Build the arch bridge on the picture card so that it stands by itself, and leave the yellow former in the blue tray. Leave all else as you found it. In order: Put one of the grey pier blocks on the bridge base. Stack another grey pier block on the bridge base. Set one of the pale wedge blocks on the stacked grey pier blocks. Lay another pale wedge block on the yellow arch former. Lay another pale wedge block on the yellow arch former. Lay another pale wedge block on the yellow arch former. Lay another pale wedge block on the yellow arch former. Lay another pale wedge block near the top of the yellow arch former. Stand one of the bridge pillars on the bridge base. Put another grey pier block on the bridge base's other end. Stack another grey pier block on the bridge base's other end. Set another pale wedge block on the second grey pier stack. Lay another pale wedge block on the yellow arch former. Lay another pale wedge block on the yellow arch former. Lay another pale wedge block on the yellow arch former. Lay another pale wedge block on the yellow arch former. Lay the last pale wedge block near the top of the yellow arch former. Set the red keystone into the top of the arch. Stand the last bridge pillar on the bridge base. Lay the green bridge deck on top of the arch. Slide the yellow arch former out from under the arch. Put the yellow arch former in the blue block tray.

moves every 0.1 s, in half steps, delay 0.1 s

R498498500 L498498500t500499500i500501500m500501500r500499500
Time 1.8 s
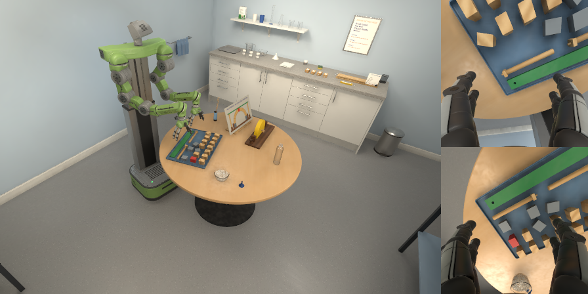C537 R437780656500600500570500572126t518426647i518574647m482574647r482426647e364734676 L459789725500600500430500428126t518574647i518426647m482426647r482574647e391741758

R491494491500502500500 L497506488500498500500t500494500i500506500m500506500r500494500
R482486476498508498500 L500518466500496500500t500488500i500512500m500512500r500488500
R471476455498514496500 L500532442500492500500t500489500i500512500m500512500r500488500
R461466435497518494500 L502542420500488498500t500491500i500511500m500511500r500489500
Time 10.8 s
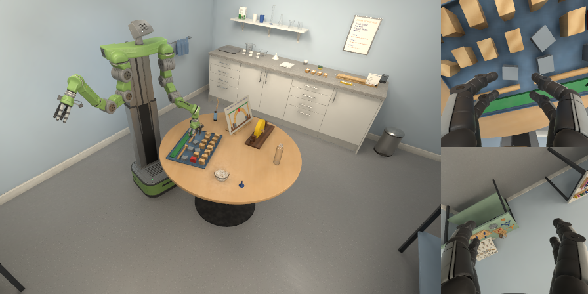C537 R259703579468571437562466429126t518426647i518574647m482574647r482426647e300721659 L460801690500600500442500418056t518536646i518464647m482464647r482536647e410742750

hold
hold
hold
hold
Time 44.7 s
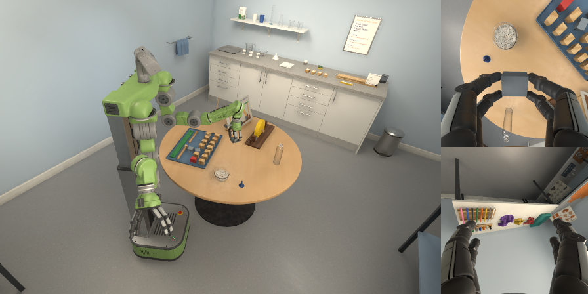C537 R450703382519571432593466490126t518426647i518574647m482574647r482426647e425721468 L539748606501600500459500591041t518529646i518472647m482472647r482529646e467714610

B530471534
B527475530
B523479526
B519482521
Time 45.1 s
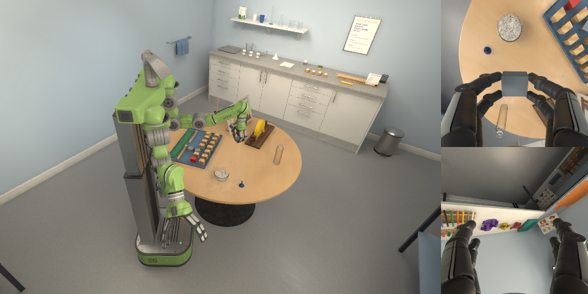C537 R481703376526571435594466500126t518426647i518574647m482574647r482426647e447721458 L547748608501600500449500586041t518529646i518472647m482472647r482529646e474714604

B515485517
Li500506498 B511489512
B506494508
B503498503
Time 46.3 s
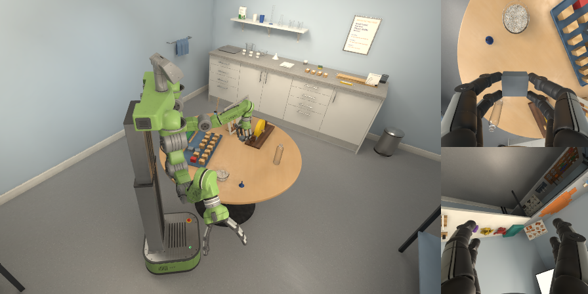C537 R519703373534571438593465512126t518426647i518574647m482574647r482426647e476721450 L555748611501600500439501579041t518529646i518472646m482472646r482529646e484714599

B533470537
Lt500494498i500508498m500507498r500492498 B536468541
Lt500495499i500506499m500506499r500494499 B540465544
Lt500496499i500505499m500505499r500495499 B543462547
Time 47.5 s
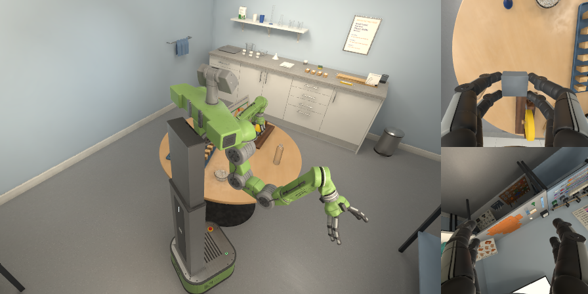C537 R647703398557571458580465550126t518426647i518574647m482574647r482426647e576721451 L581748630501600500412500547041t518529646i518472646m482472647r482529647e522714589

B558450563
B558450563
B557451562
B557451562
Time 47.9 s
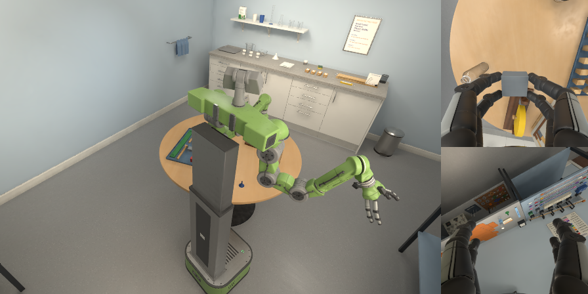C537 R698703426563571469569466564126t518426647i518574647m482574647r482426647e617721464 L589748641501600500404500530041t518529646i518472646m482472647r482529647e539714590

B557452562
B555453560
B553454559
B551455556
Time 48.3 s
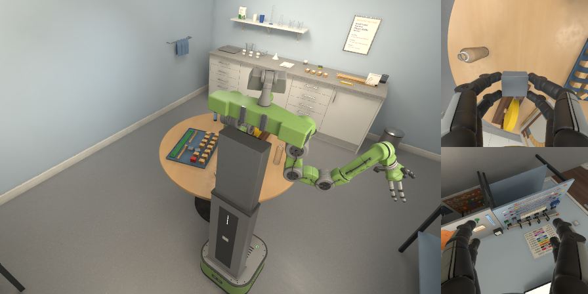C537 R741703461568571482556466575126t518426647i518574647m482574647r482426647e655721485 L595748654500600500401500512041t518529646i518472646m482472647r482529647e555714594

B549457554
B547459552
B544461549
B541464545
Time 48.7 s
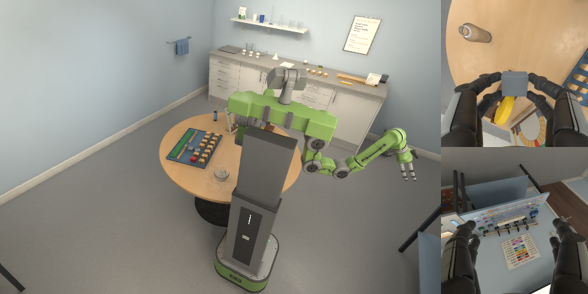C537 R774703499570571493544466583126t518426647i518574647m482574647r482426647e685721508 L599748666500600501400500496041t518529646i518472646m482472647r482529647e568714600

B538466542
B535469539
B531472535
B528475531
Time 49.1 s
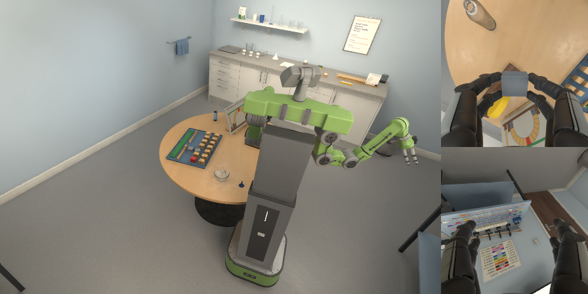C537 R794703533570571502533466588126t518426647i518574647m482574647r482426647e705721530 L600748675500600500401500483041t518529646i518472646m482472647r482529647e578714606

B524478526
B520482522
B515486518
B511489513
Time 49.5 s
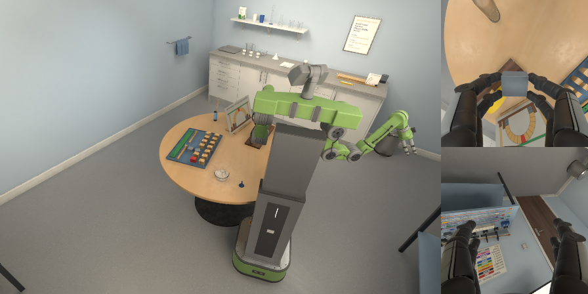C537 R806703555570571507525466590126t518426647i518574647m482574647r482426647e717721545 L600748682500600500403500475041t518529646i518472646m482472647r482529647e584714611

B507492508
B504497504
hold
L496498498
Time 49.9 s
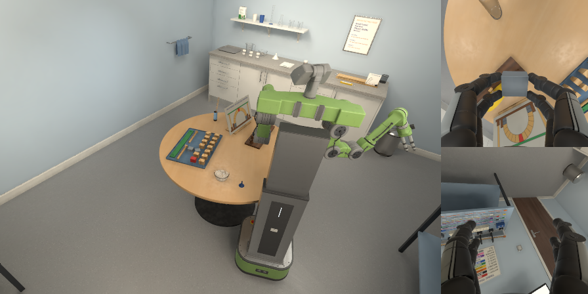C537 R809703563570571509523466591126t518426647i518574647m482574647r482426647e720721551 L600748683500600501404500472041t518529646i518472646m482472647r482529647e585714612

hold
hold
hold
hold
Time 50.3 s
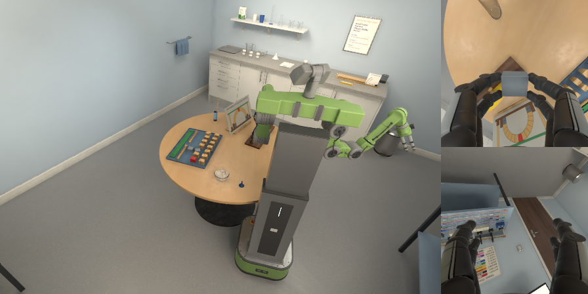C537 R808703563570571509523465591126t518426647i518574647m482574647r482426647e720721551 L599748683500600501404501472041t518529646i518472646m482472647r482529647e585713613

hold
hold
hold
R496500498 L496500498
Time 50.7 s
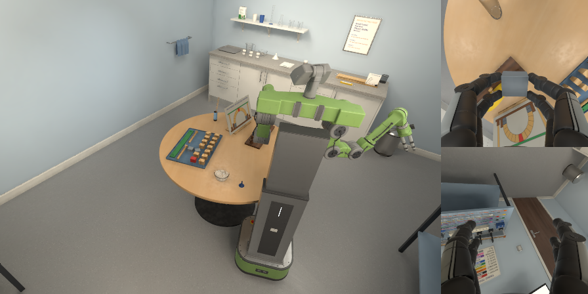C537 R809703563570571509523466591126t518426647i518574647m482574647r482426647e720721551 L600748684500600501404500472041t518529646i518472646m482472647r482529647e585713613

R498508498e500510502 L498508498e502510502
R498520498e502520502 L498520498e502522502
R498530500e502534502 L498532498e500534502
R496540500e500542502 L498542500e500542502
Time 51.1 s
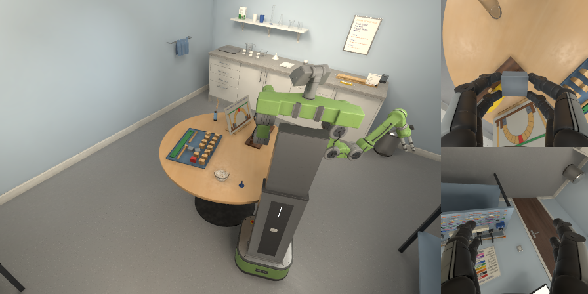C537 R809705563570571509523466591126t518426647i518574647m482574647r482426647e720723551 L600750683500600501404500472041t518529646i518472646m482472647r482529647e586716613

R496550498e496550500 L498552500e500552502
R496552498e496552500 L496554498e500554502
R496548498e498550502 L496550498e500550500
R498542498e502546502 L496544498e500546502
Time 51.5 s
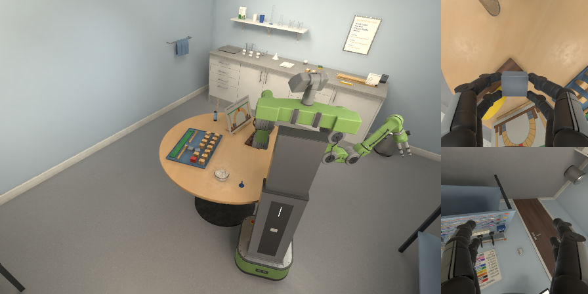C537 R809716563570571509523466591126t518426647i518574647m482574647r482426647e720733551 L600761684500600500404500472041t518529646i518472646m482472647r482529647e586726613

R498542498e502544502 L498542498e500544502
R498540498e500542502 L498540498e502542502
R496540498e500542502 L498540498e500542502
R496540498e500542502 L498540500e500542502
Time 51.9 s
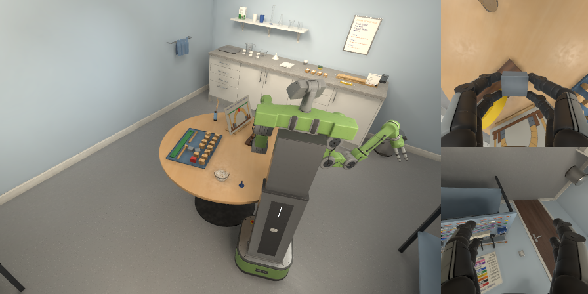C537 R809726563570571509523466591126t518426647i518574647m482574647r482426647e720743551 L600770683500600501404500472041t518529646i518472646m482472647r482529647e585736613

R496540500e500542502 L498540500e500540502
R498540500e500542502 L498540498e500542502
R498540498e502542502 L498540498e500542500
R498538498e502542500 L496540498e500542502
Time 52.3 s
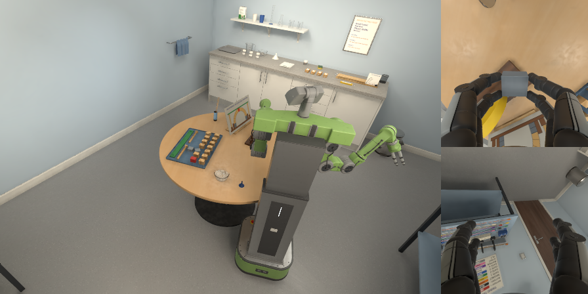C537 R809735563570571509523466591126t518426647i518574647m482574647r482426647e720752551 L600779684500600501404500472041t518529646i518472646m482472647r482529647e586745613

R496538498e500540500 L496540498e500542502
R496536498e502538502 L498536498e500538502
R496526498e506532503 L498526500e500528504
R498512498e506518503 L498514500e500516504
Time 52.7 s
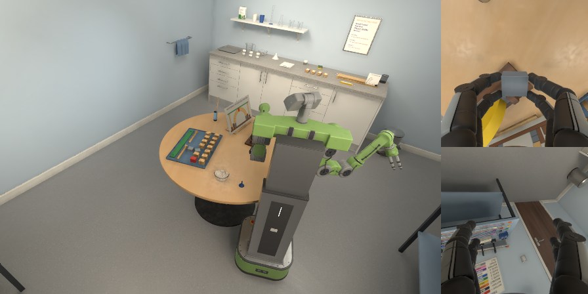C537 R808743563570571509523466591126t518426647i518574647m482574647r482426647e720761551 L600788683500600500404500472041t518529646i518472646m482472647r482529647e586753613

Re504506502
hold
hold
R496498500 L497502508500508500500
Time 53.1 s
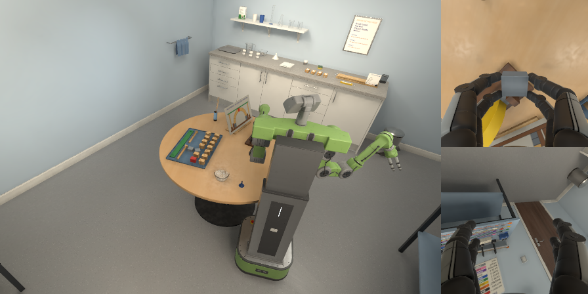C537 R809745563570571509523466591126t518426647i518574647m482574647r482426647e721763551 L600789684500600501404500472041t518529646i518472646m482472647r482529647e586755613

L496506522500516500500
R498498500 L494510536500524500500
L495512546500530500500e502502540
L495514552500534500500e504492541
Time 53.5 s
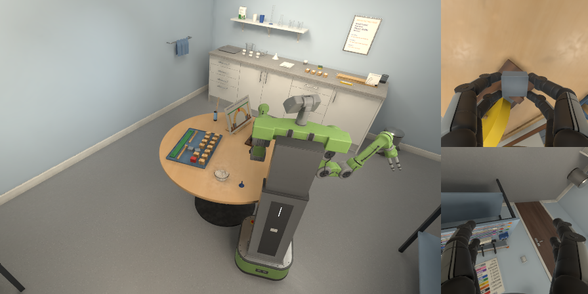C537 R809745563570571509523466591126t518426647i518574647m482574647r482426647e721763551 L599791689500600500401500485041t518529646i518472646m482472647r482529647e586756617

L494514554502536500500
L494514554502538498500e502492542
L496514554502538498500
L494514556502538500500
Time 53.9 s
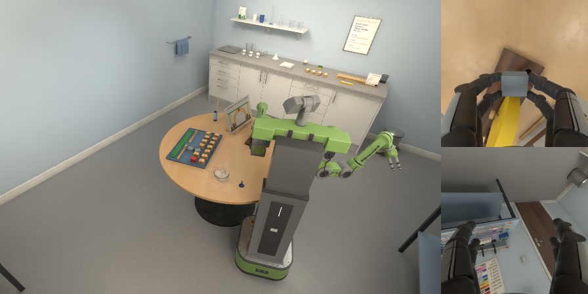C537 R809745563570571509523466591126t518426647i518574647m482574647r482426647e721763551 L598795701500600499401501512041t518529646i518472646m482472647r482529647e586754627

L494514556504538500500
L495514552504536500500
L497512546502532498500
L496508536502524498500
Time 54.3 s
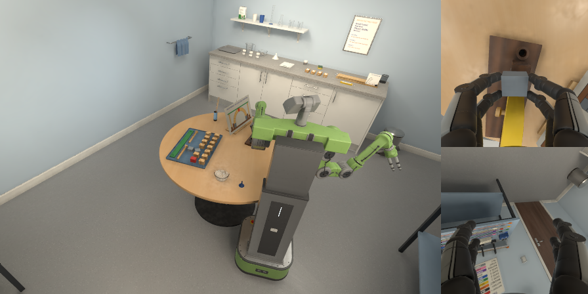C537 R809745563570571509523466591126t518426647i518574647m482574647r482426647e721763551 L598798713500600499407500538041t518529646i518472646m482472647r482529647e587751637

L495506524504516500500
L497502510504510500500
L498500502502504500500
hold
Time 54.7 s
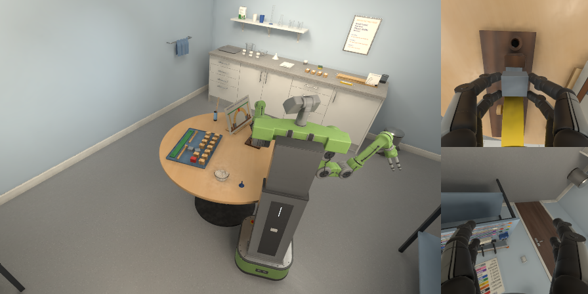C537 R809745563570571509523466591126t518426647i518574647m482574647r482426647e721763551 L597799717500600500412500548041t518529646i518472646m482472647r482529647e587747641

hold
L500512498
L500526498
L500530498
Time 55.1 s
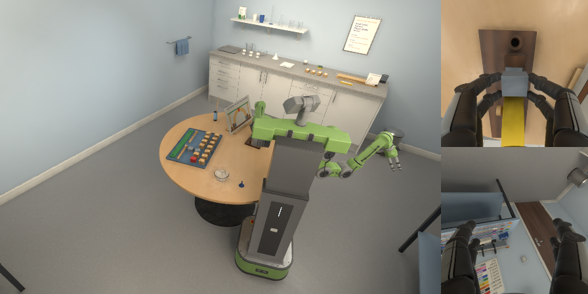C537 R809745563570571509523466591126t518426647i518574647m482574647r482426647e721763551 L598801717500600500412500547041t518529646i518472646m482472647r482529647e587748641

L498526498
L498526496
L496526496
L496526496
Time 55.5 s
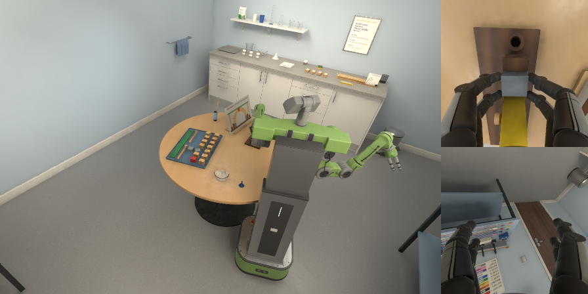C537 R809745563570571509523466591126t518426647i518574647m482574647r482426647e721763551 L598807717500600500412500547041t518529646i518472646m482472647r482529647e587750641

L498526498
L498522498
L498516498
L498508498
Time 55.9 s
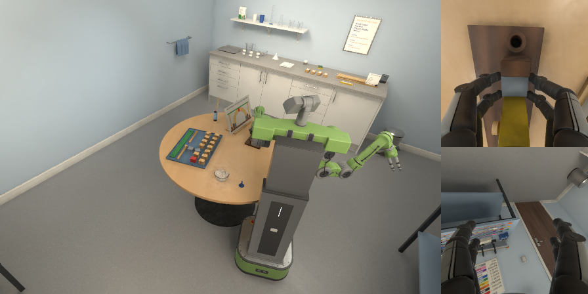C537 R809745563570571509523466591126t518426647i518574647m482574647r482426647e721763551 L598813717500600500412500547041t518529646i518472646m482472647r482529647e587752641

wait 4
Lt500498499i500503499m500503499r500497499
Lt500501500i500501500m500501500r500499500
Li500499500m500499500r500501500
Lt500502500i500498500m500498500r500502500
Lt500502500i500497500m500497500r500502500
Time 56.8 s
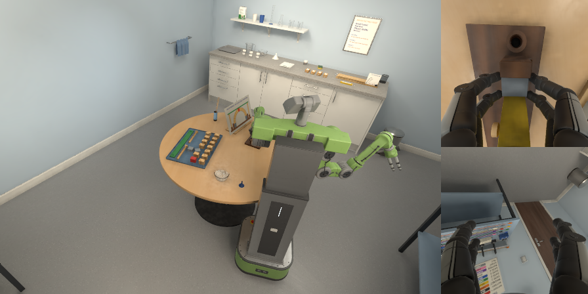C537 R809745563570571509523466591126t518426647i518574647m482574647r482426647e721763551 L598813717500600500412500547043t518530646i518471646m482471647r482530647e587752641

Lt500503500i500497500m500497500r500503500
Li500497500m500496500
hold
Lm500498500
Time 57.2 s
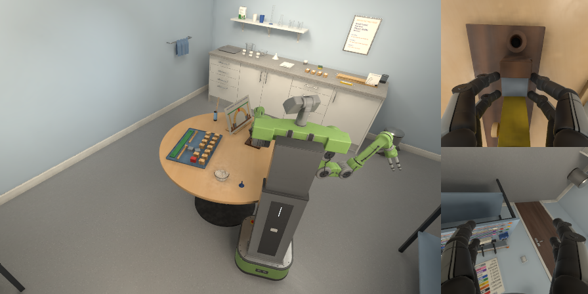C537 R809745563570571509523466591126t518426647i518574647m482574647r482426647e721763551 L598813717500600500412500547049t518533646i518467646m482467647r482533647e587752641

Li500499500r500501500
Lt500501500
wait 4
L496498496
hold
hold
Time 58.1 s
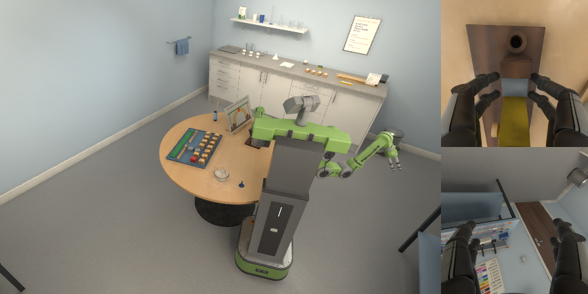C537 R809745563570571509523466591126t518426647i518574647m482574647r482426647e721763551 L597813717500600500412500547051t518534646i518467646m482466647r482534647e587753640

hold
L498482498
L498462498
L498444498
L494434495t500498500i500502500m500503500r500497500
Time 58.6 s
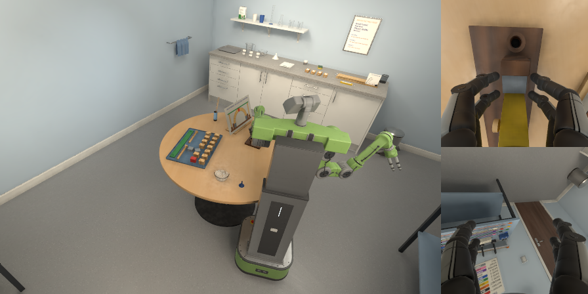C537 R809745563570571509523466591126t518426647i518574647m482574647r482426647e721763551 L597810717500600500412500547051t518534646i518466646m482466647r482534647e587752640

L479434492500500498500t500496500i500506499m500506499r500494499
L457446485502498496500t500486497i500521495m500521495r500479495
L428478478504496496500t500498500i500503500m500503500r500497500
L406506472504496496500t500502501i500496501m500496501r500504501
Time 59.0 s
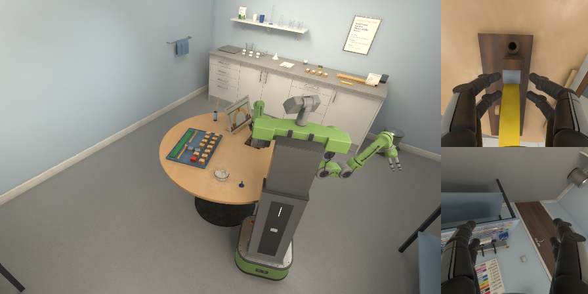C537 R809745563570571509523466591126t518426647i518574647m482574647r482426647e721763551 L593797716501600502412500547039t518529646i518473645m482473646r482527645e584749639

L397522469504496496500
L399522469506494497500r500506501
L399522469506494497500
L399522467506494497500
